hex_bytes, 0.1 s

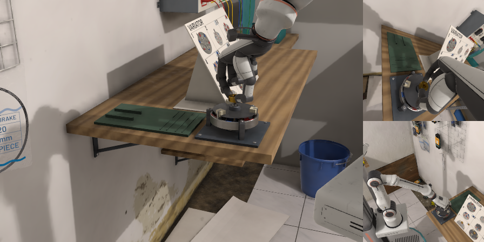R 137 382 1103, 0 100 0, -45 0 90, 13, tips 24 42 154, 25 89 157, 9 64 89, -15 61 80, -31 59 72. Base. Camera 473, 0 37 93, 100 1 0

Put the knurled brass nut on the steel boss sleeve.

7FC80281A800800800FFF800800800800800800800800800800800800800800800800800800
